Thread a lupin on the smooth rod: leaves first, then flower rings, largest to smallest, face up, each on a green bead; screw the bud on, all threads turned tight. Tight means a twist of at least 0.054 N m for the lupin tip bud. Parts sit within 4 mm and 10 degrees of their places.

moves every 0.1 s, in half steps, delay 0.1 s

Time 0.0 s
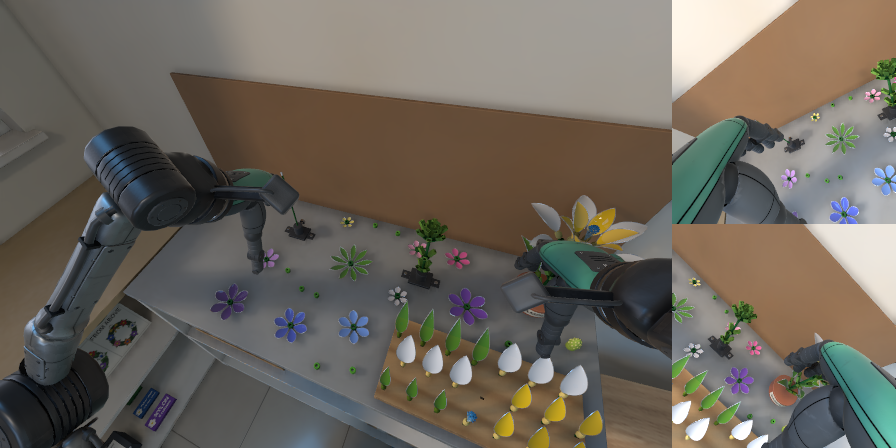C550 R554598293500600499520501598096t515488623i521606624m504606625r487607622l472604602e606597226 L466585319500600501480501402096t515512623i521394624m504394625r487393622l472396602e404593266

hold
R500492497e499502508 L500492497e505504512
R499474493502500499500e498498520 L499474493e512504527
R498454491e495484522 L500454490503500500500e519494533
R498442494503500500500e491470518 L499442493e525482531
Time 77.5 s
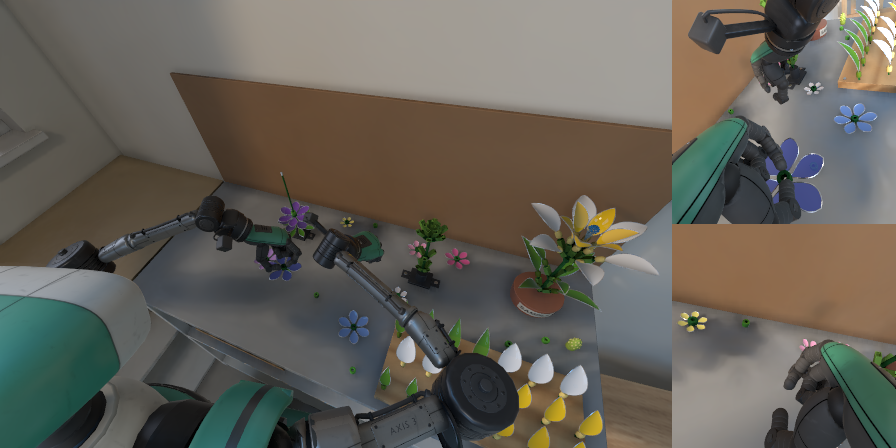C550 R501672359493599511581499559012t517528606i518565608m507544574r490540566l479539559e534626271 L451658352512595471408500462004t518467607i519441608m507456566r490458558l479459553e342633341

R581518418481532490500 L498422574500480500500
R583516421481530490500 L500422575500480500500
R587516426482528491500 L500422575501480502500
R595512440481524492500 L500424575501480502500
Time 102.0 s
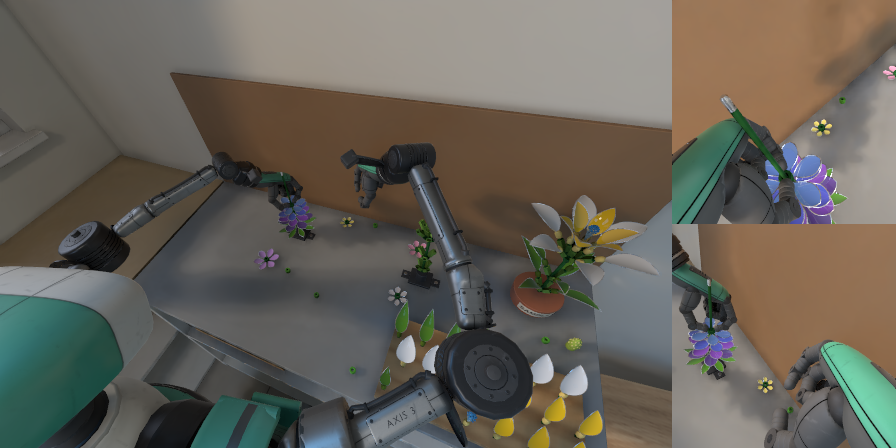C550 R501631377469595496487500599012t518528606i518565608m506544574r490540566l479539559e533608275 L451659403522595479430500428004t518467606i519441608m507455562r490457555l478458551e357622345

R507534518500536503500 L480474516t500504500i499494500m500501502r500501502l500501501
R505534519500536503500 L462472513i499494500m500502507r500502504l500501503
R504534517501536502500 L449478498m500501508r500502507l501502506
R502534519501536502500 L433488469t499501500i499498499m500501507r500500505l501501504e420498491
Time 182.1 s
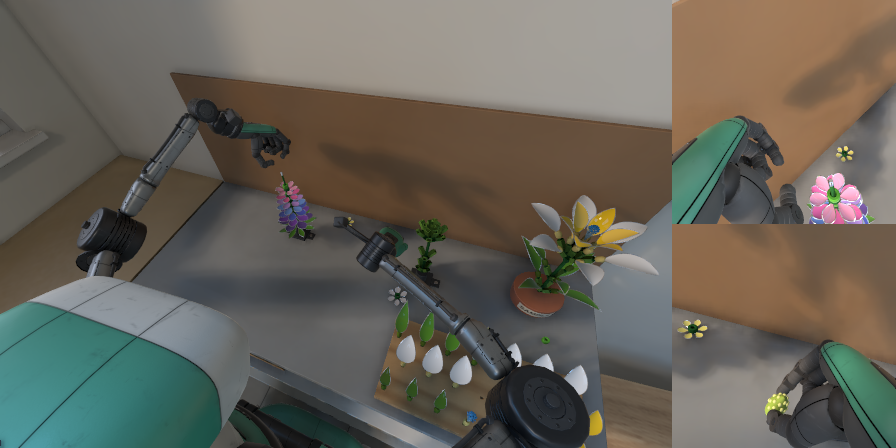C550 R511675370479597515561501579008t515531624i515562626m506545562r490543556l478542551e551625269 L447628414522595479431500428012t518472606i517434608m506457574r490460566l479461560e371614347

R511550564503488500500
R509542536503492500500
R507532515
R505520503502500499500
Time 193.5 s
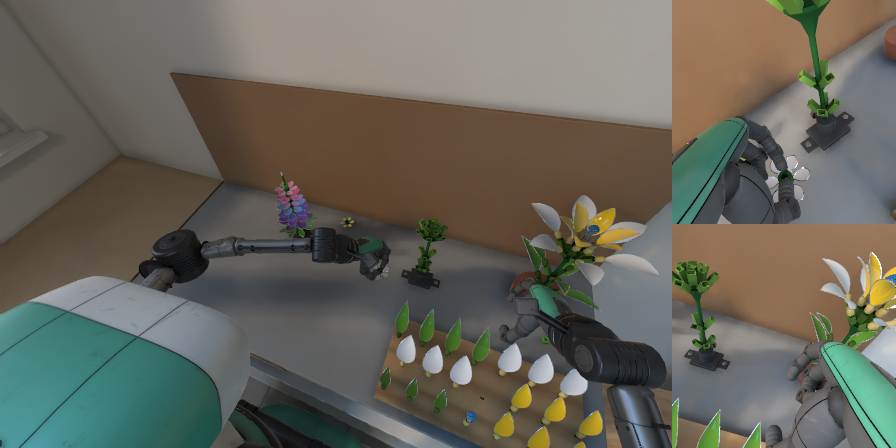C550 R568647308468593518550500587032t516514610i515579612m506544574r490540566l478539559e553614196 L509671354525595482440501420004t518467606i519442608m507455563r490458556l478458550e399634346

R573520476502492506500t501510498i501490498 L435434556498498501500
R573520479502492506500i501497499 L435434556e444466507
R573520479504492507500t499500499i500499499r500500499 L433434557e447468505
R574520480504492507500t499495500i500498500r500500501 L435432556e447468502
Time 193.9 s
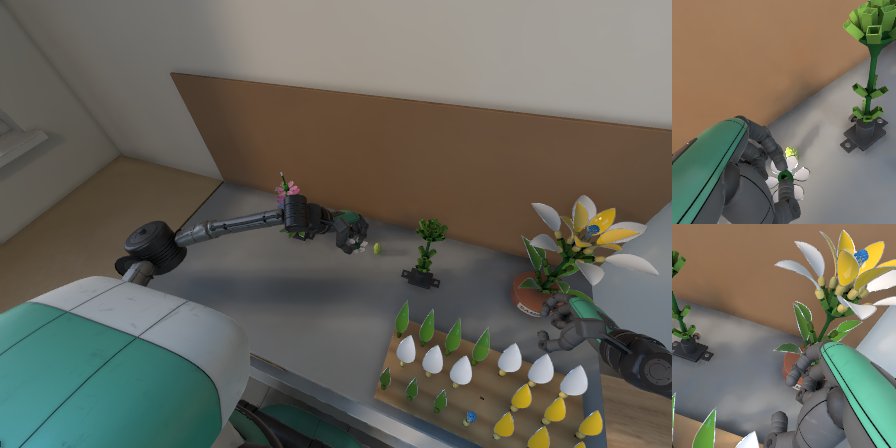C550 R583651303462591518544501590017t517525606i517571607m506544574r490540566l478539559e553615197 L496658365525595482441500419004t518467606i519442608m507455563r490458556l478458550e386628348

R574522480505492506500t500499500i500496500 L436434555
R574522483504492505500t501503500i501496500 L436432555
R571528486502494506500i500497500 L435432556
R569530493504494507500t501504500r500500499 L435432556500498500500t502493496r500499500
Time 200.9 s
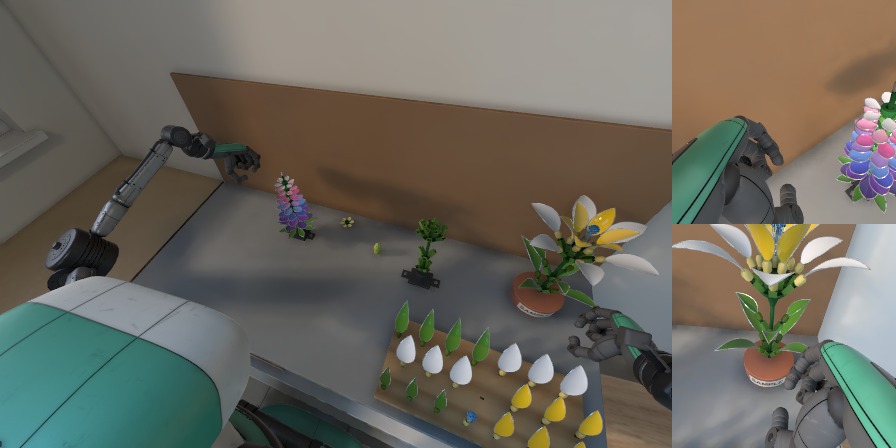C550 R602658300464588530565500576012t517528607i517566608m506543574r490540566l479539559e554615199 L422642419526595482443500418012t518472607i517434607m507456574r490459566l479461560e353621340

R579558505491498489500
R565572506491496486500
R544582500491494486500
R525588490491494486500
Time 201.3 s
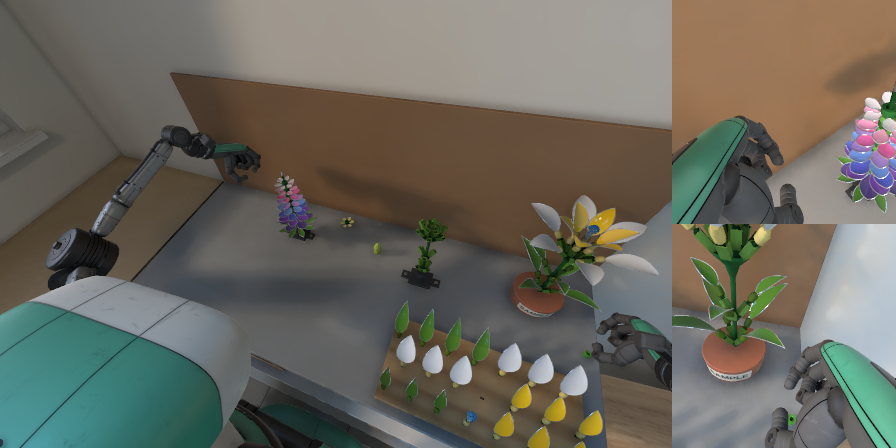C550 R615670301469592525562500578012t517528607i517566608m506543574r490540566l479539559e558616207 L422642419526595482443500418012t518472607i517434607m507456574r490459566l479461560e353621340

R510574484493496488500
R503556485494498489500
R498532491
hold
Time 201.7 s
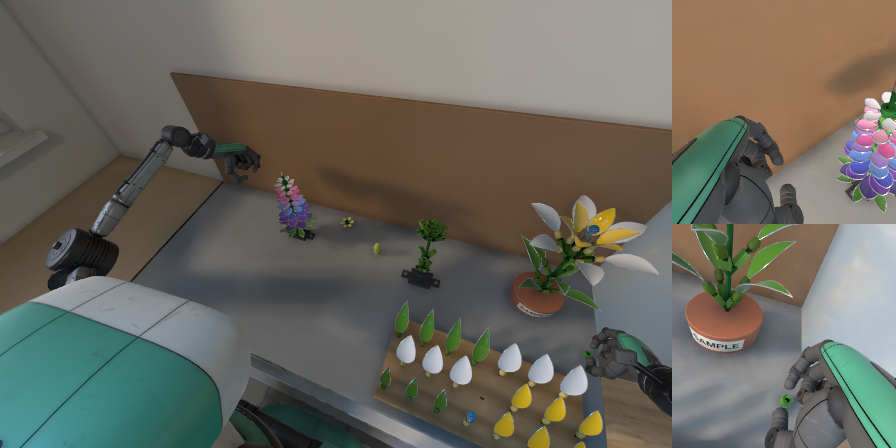C550 R617684298475595519560500580012t517528607i517566608m506543574r490540566l479539559e559618210 L422642419526595482443500418012t518472607i517434607m507456574r490459566l479461560e353621340

hold
R500498500
hold
R504502502
R512514508
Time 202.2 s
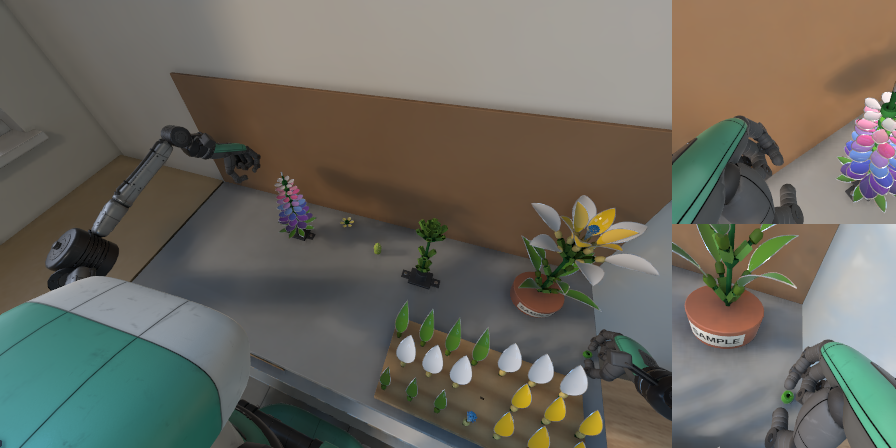C550 R617685298475595519560500580012t517528607i517566608m506543574r490540566l479539559e559618210 L422642419526595482443500418012t518472607i517434607m507456574r490459566l479461560e353621340

R521526513
R523532515
R520530512
R512524508
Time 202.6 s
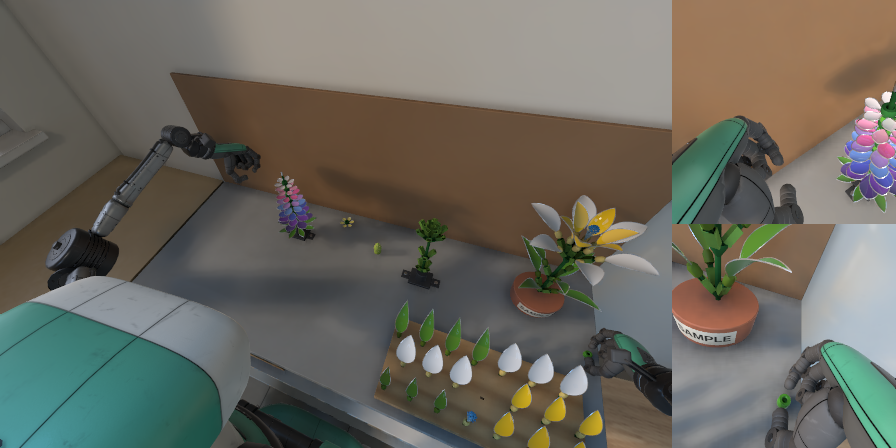C550 R621690300475595519560500580012t517528607i517566608m506543574r490540566l479539559e560621216 L422642419526595482443500418012t518472607i517434607m507456574r490459566l479461560e353621340

R505518503499500498500
R500510500
hold
hold
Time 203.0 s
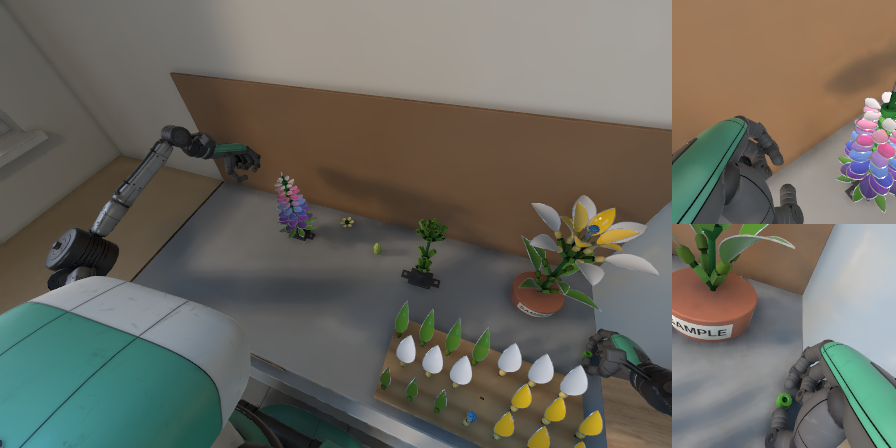C550 R622693301475595518560500580012t517528607i517566608m506543574r490540566l479539559e560622219 L422642419526595482443500418012t518472607i517434607m507456574r490459566l479461560e353621340

Rt500501500i500499500
Rt500505500i501495500
hold
Ri501495500
Ri500495500
Rt500501500i500495500
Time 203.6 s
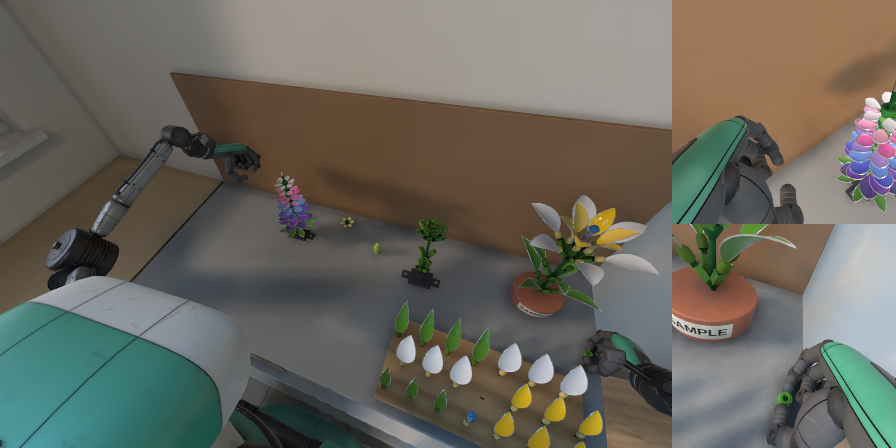C550 R622693301476595518560500580004t517533607i518561608m506543574r490540566l479539559e560622219 L422642419526595482443500418012t518472607i517434607m507456574r490459566l479461560e353621340

Rt500498499i500499499
Rt501501498i501497498m500500499r500500499l500500499
Rt501505496i501495496m500500497r500500497l500500497
Rt501507497i501494497l501500497
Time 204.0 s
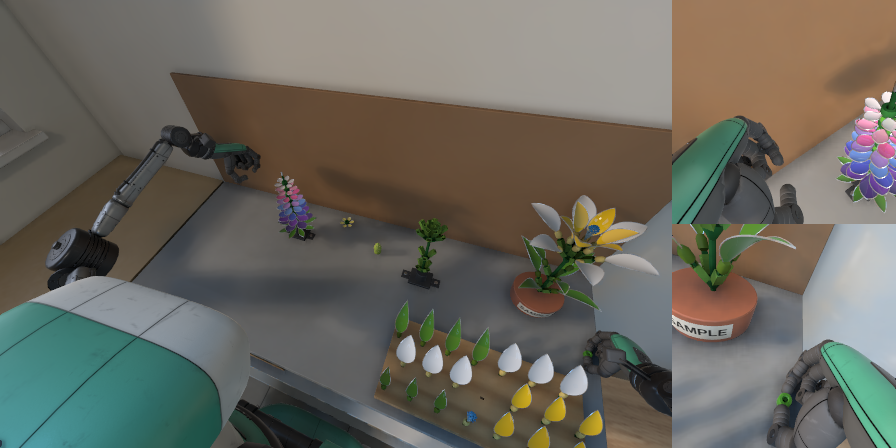C550 R622693301476595518560500580004t518532606i519559608m506543574r490540565l479539559e560622219 L422642419526595482443500418012t518472607i517434607m507456574r490459566l479461560e353621340

Rt500507498i501493497m500500497r500500497
Rm500500497r500500497l501501498
Rt500507497i501492497m500500497l500500498
Ri501492496m501500497r500500497l500500498
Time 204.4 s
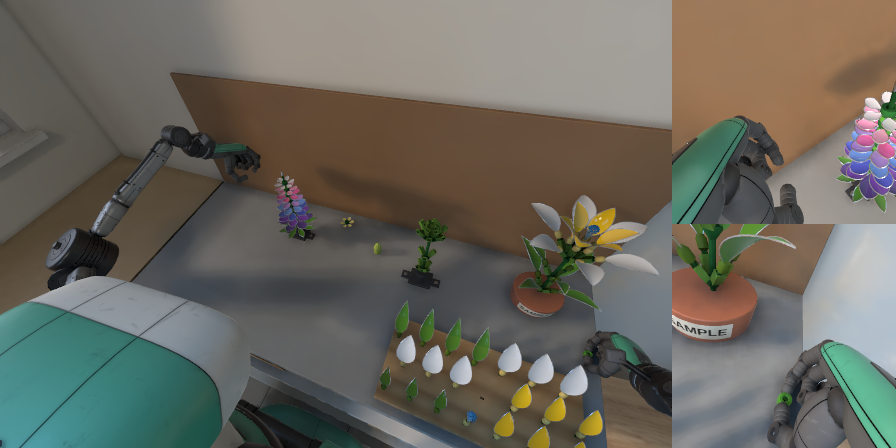C550 R622693301476595518560500580003t518534606i518558608m506544569r490540561l479540555e560622219 L422642419526595482443500418012t518472607i517434607m507456574r490459566l479461560e353621340

Rm501500497l500500498
Rm500500497r500501497l500501498
R500492500
R497470500m500500497l500501498
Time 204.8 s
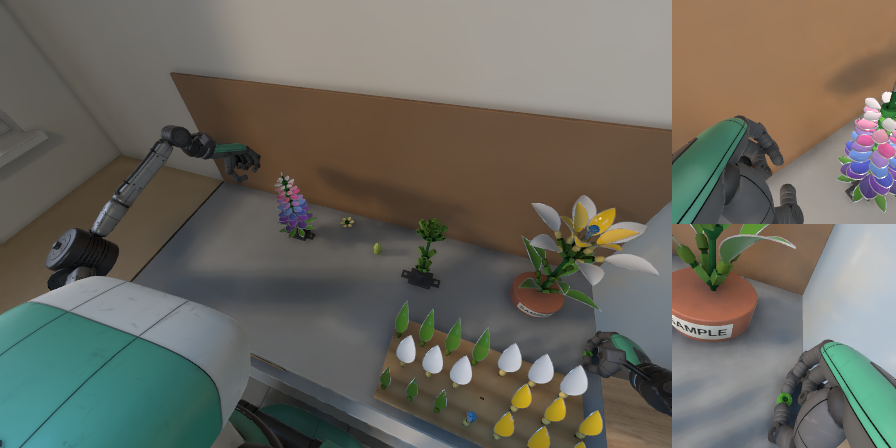C550 R622693301476595518560500580003t517534606i518558608m507544566r490540559l479540553e560622219 L422642419526595482443500418012t518472607i517434607m507456574r490459566l479461560e353621340

R493442501m500501498r499501499
R484414500500502500500
R473396499500504500500
R461392496m500501499r500501499l500501499
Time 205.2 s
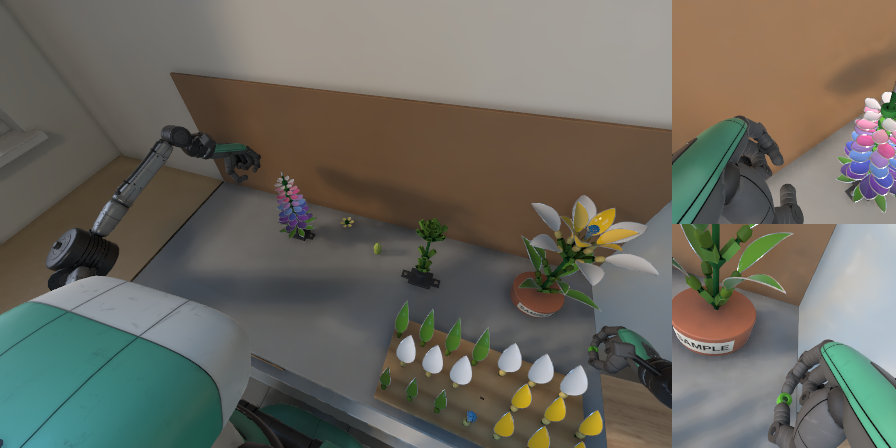C550 R620680301476595519561500579003t517534606i518558608m506544563r490541557l478541551e559618212 L422642419526595482443500418012t518472607i517434607m507456574r490459566l479461560e353621340

R448398493500502500500
R431412489
R414428490e479492442
R401444499500498503500e479498450
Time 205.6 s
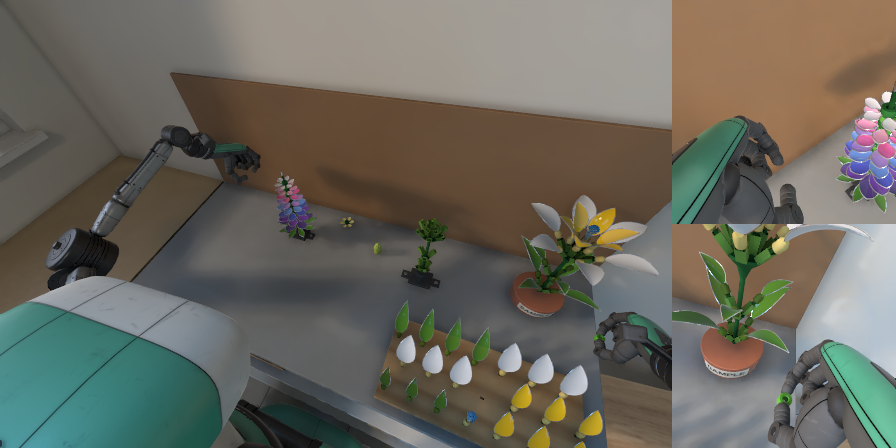C550 R608661300477595519562499578003t517534606i518558608m506545562r490542556l478542551e555615201 L422642419526595482443500418012t518472607i517434607m507456574r490459566l479461560e353621340

R394456509500496503500e482502463
R393458521500492503500
R392466526498492501500
R396464537498492501500
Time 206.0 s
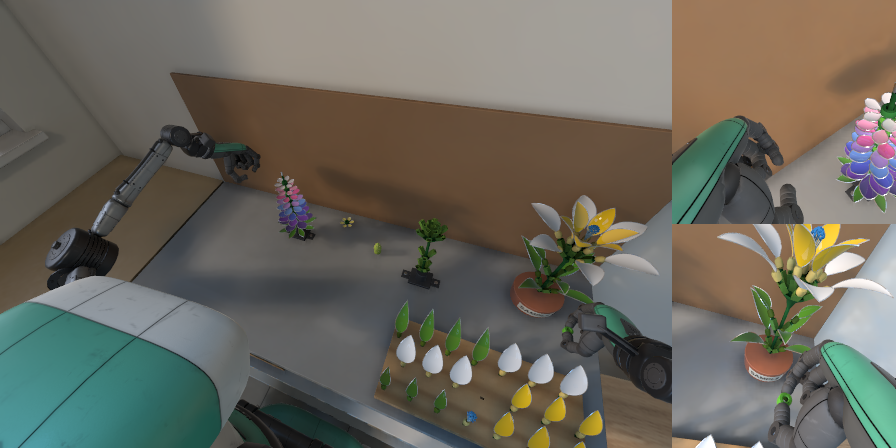C550 R590652301476595519561500580003t517534606i518558608m506545562r490542556l478542551e553615196 L422642419526595482443500418012t518472607i517434607m507456574r490459566l479461560e353621340

R398464543501492502500
R400462548501490502500
R401464550501490502500
R404464553498490501500
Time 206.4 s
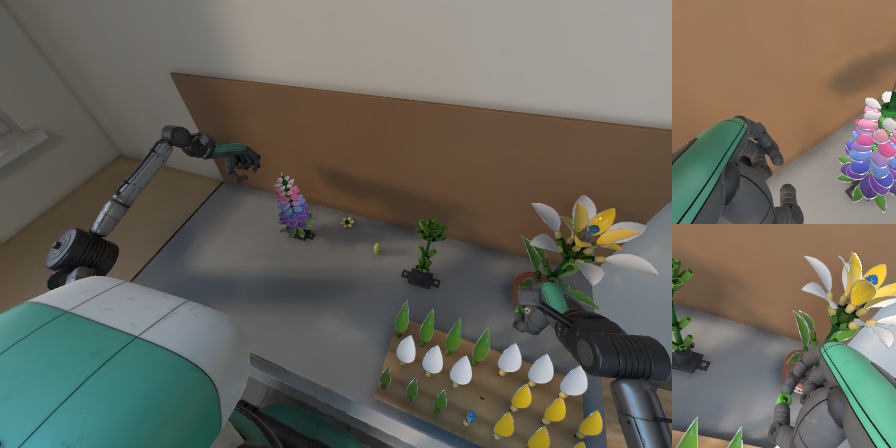C550 R569645310475595518556500583003t517534606i518558608m506545562r490542556l478542551e554614198 L422642419526595482443500418012t518472607i517434607m507456574r490459566l479461560e353621340

R402466554498492501500
R402466557500492500500
R405470557501492502500
R405472557501492502500
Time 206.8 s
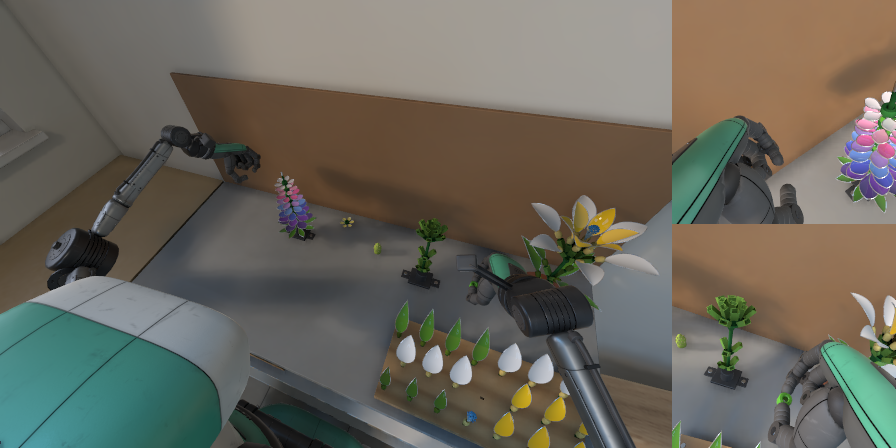C550 R550638321474595515551500586003t517534606i518558608m506545562r490542556l478542551e558614210 L422642419526595482443500418012t518472607i517434607m507456574r490459566l479461560e353621340

R405472560501492502500e514488592
R404474563500492500500e509484596
R406476565500492500500
R408480565500492500500
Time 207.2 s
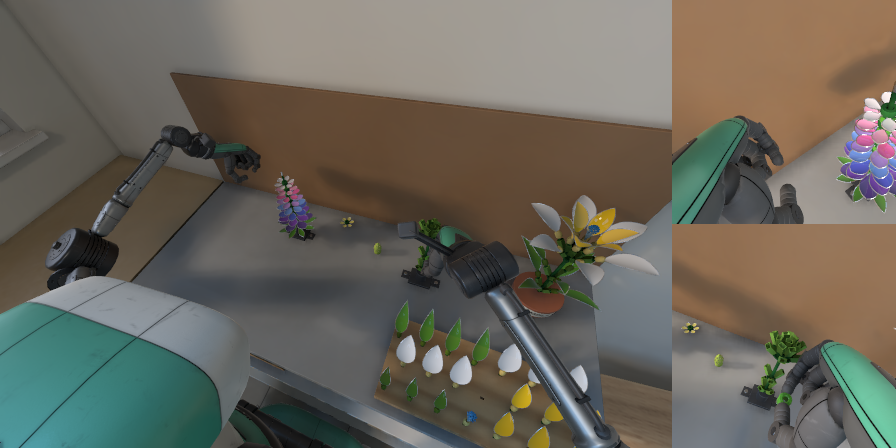C550 R530633333472595514546500589003t517534606i518558608m506545562r490542556l478542551e562612228 L422642419526595483443500418012t518472607i517434607m507456574r490459566l479461560e353621340

R407480566
R408480568503494500500
R409482569503492500500e470478599
R411484571500492500500
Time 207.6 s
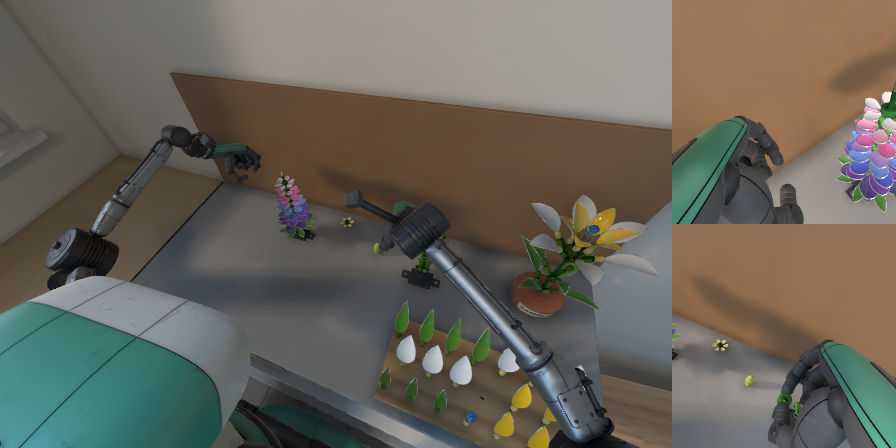C550 R512629347472595513542500591003t517534606i518558608m506545562r490542556l478542551e559609249 L422642419526595482443500418012t518472607i517434607m507456574r490459566l479461560e353621340

R412484572500494500500
R412486575501494502500
R414488575503494500500
R416488577503494500500e432482584
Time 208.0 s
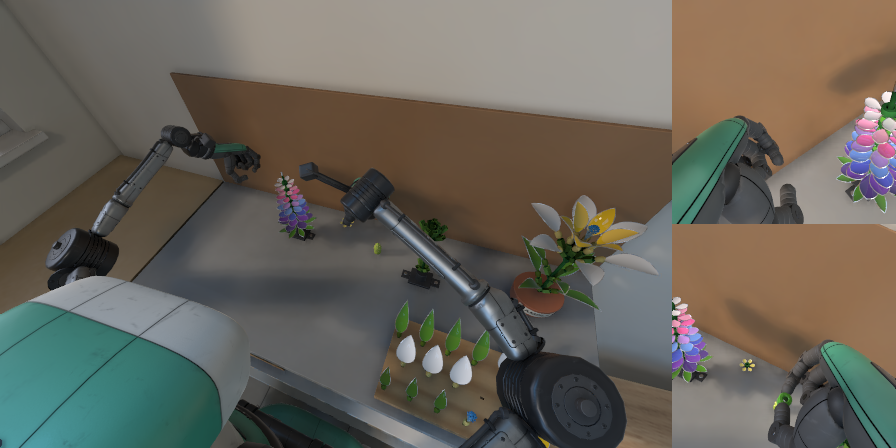C550 R491625364471595511537501593003t517534606i518558608m506545562r490542556l478542551e547605274 L422642419526595482443500418012t518472607i517434607m507456574r490459566l479461560e353621340

R416488577500494500500e427478575
R417490579500494500500e421480570
R417492579503494500500
R418492580503494500500
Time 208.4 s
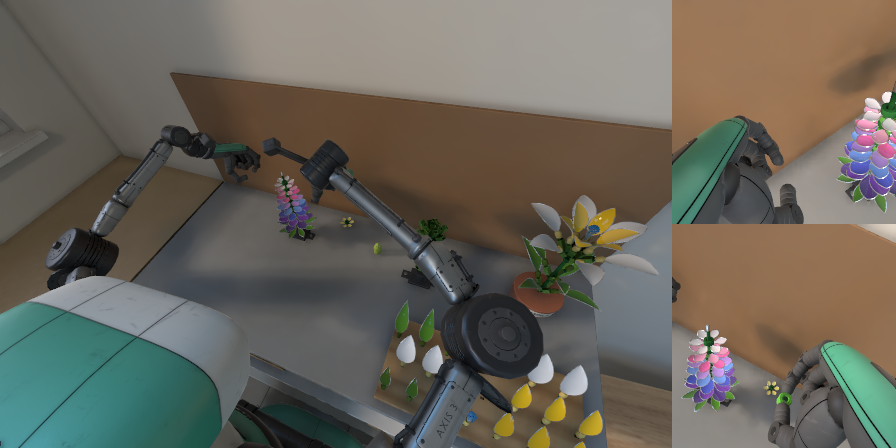C550 R476624378471595509533501594003t517534606i518558608m506545562r490542556l478542551e535601286 L422642419526595483443500418012t518472607i517434607m507456574r490459566l479461560e353621340

R419494582503494500500
R422498582503494500500i502491495r500501500
R429506574501496502500e388486540
R446514557501498502500e411484521
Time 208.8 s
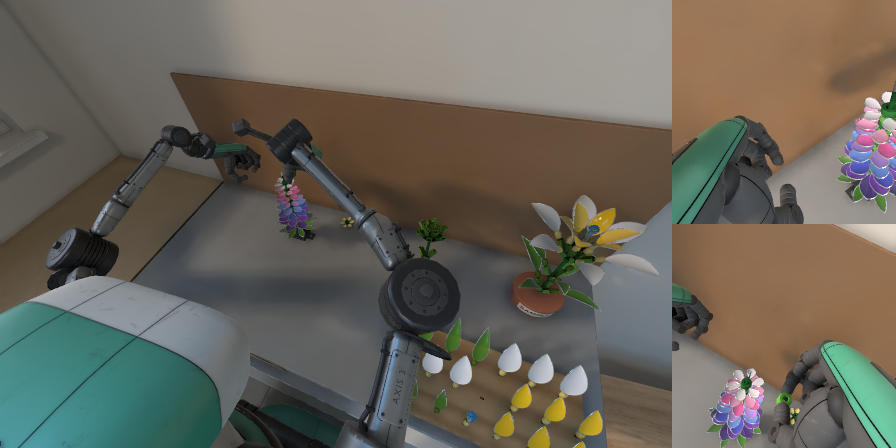C550 R460623394470595508529501596003t517534606i518558608m506545562r490542556l478542551e514600298 L422642419526595482443500418012t518472607i517434607m507456574r490459566l479461560e353621340

R466514538503498500500
R488508517
hold
R504500502
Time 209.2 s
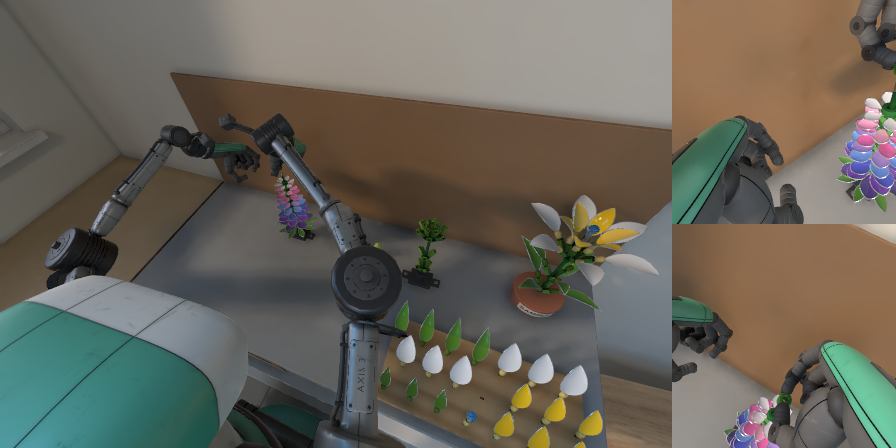C550 R451625402470595508527500596003t517534606i519558608m506545562r490543556l478542551e500598301 L422642419526595482443500418012t518472607i517434607m507456574r490459566l479461560e353621340

hold
hold
R499506498
R500514497
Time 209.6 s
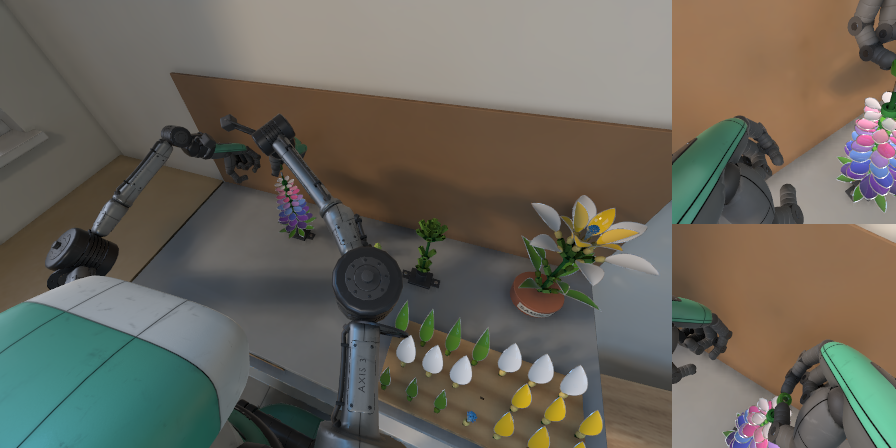C550 R451626403470595508527500596003t517534606i519558608m506545562r490543556l478542551e500599301 L422642419526595482443500418012t518472607i517434607m507456574r490459566l479461560e353621340

R502520499
R500518500
R500520500
R500520500
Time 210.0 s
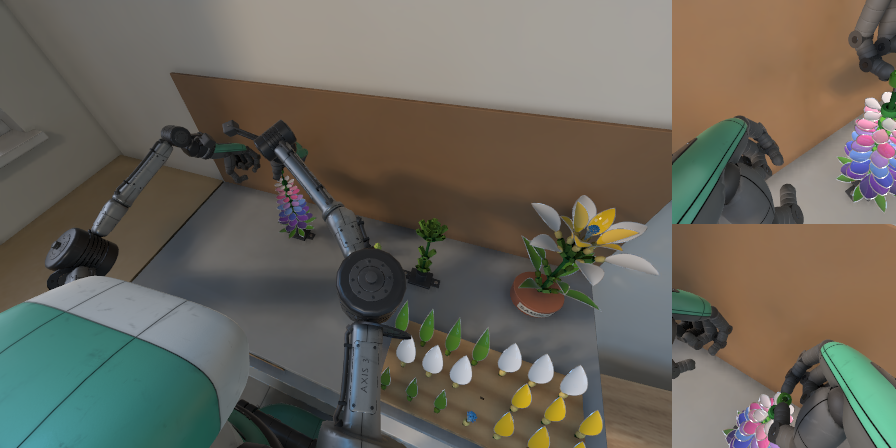C550 R452629403470595508527500596003t517534606i519558608m506545562r490543556l478542551e501600302 L422642419526595482443500418012t518472607i517434607m507456574r490459566l479461560e353621340

R500522500
R500520500
R500520500
R500520500
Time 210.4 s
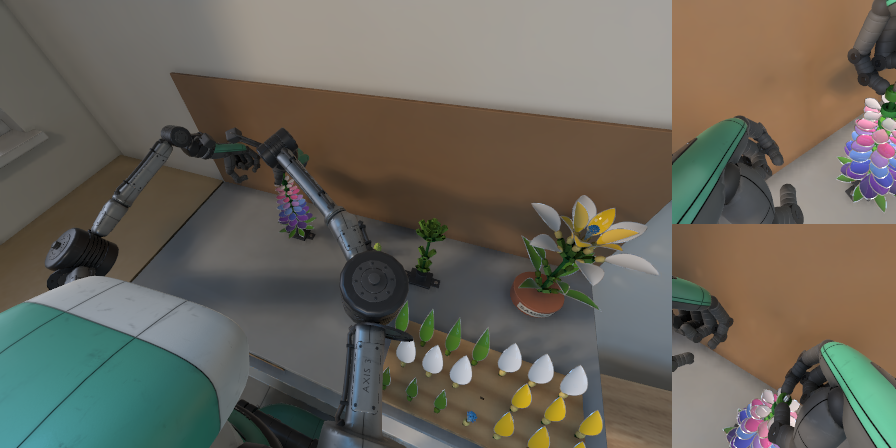C550 R452633403470595508527500596003t517534606i519558608m506545562r490543556l478542551e503602302 L422642419526595482443500418012t518472607i517434607m507456574r490459566l479461560e353621340

Rt501506498
R499504498
hold
hold
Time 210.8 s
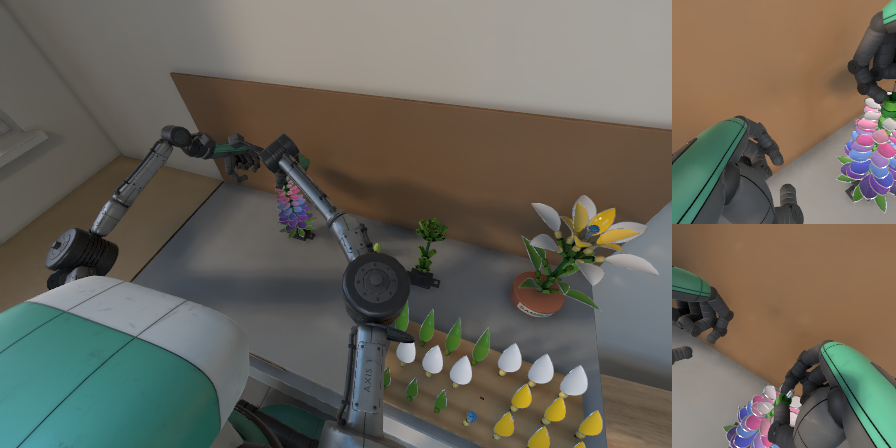C550 R452636403470595508527500596004t518533607i519558608m506545562r490543556l478542550e503604302 L422642419526595482443500418012t518472607i517434607m507456574r490459566l479461560e353621340

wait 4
R499498498
hold
hold
Rt500504499i500496498
Rt500501500i500499500
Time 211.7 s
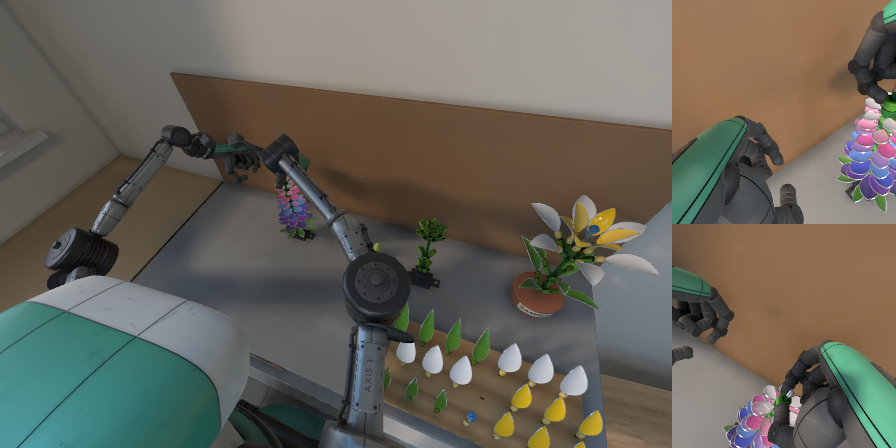C550 R452636403470595508527500596004t518533607i519558608m506545562r490543556l478542550e503604302 L422642419526595482443500418012t518472607i517434607m507456574r490459566l479461560e353621340

Rt500499500i500501500
Rt500498500i500502500
Rt500497500i500502499
Rt500496501i500503500
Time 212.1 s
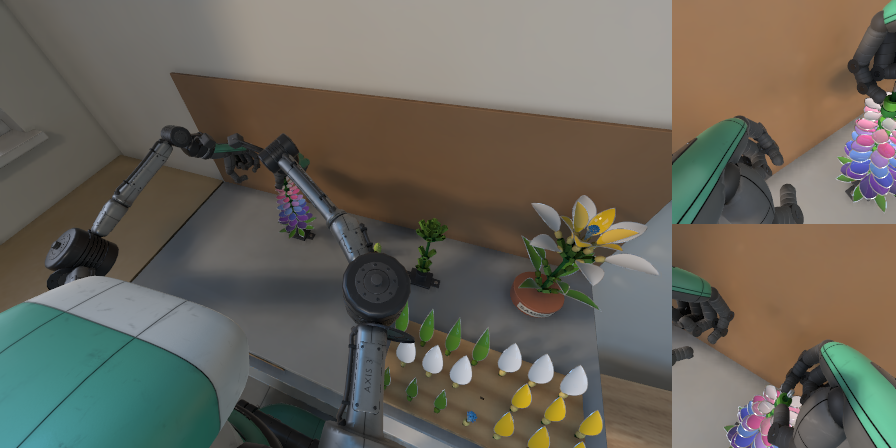C550 R451636402470595508527500596006t517532607i518560609m506545562r490543556l478542550e503604302 L422642419526595482443500418012t518472607i517434607m507456574r490459566l479461560e353621340

Rt500496500i499506500m500499504r500499502l500499503
R502498499t500498500i499505500m500498507r500498506
Rt500500499m500498507r500499505l501498506
Rm500500506l500499503
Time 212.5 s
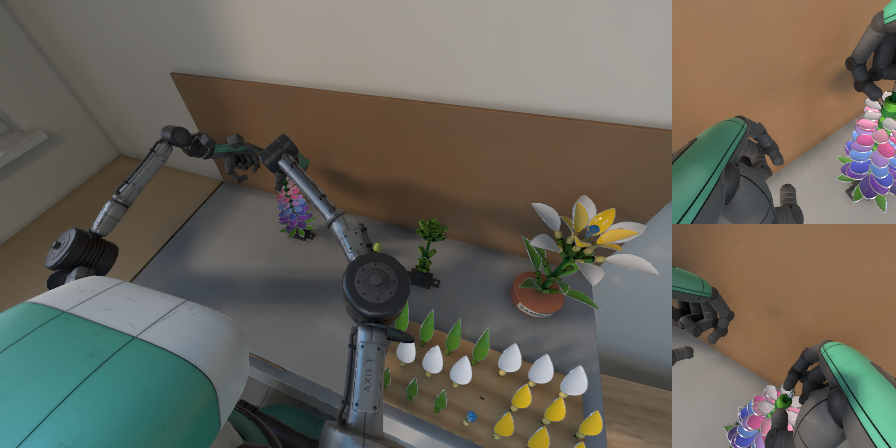C550 R451636402470595508527500596012t517528607i518565608m506544568r490541560l478541553e503604302 L422642419526595482443500418012t518472607i517434607m507456574r490459566l479461560e353621340

Rm500500505r500500502l501498503
Rr500500502l501499503
R506492498r500500502 L510492500500496500500
R516482494r500500502 L528480500500488500500
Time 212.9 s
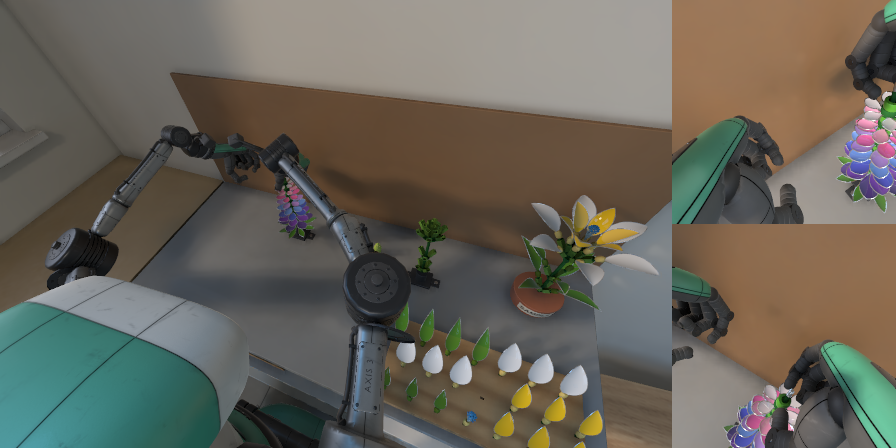C550 R452636402470595508527500596012t517528606i517566608m506543573r490541563l479539557e503604302 L422642419526595482443500418012t518472607i517434607m507456574r490459566l479461560e353621340

R540472488l500500501 L554462500501480502500
R566470479r500499501 L574448499501472502500
R587470470m500500501r500499501e577486473 L587442499500466503500
R597470464r500499501e585486464 L592442499501462504500
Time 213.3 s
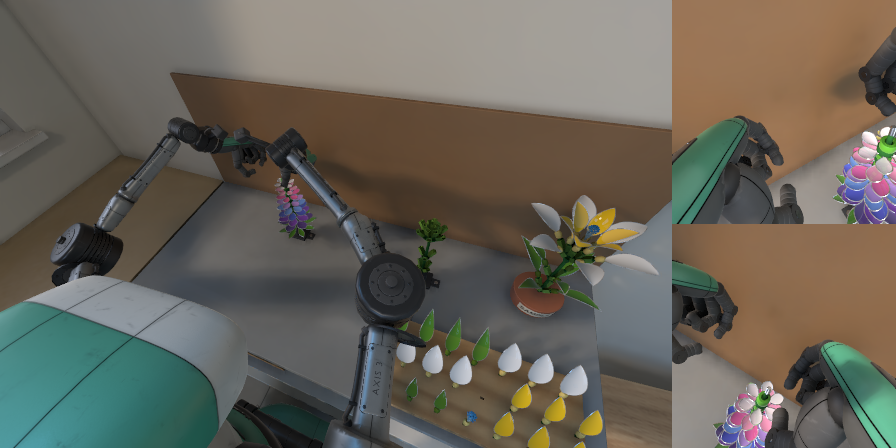C550 R459631400470595508527500596012t517528606i517566608m506543574r490541565l479539559e510602300 L431636419527595486454500411012t518472607i517434607m507456574r490459566l479461560e357619342

R602470460e582490461 L593450496501462504500
R601472459e577496458 L590462490503462503500
R598474458499500498500e572498452 L588488482500464503500
R599474460 L587518473500464503500
